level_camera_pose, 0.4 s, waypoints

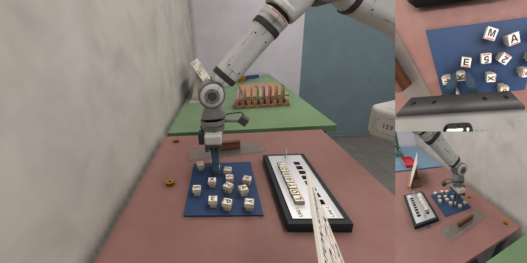R 24 361 622, 0 100 0, -11 0 -99, 20. Base. Camera 397, -3 37 93, 100 9 0
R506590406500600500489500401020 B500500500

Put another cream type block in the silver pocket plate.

R506588406500600500488500401000
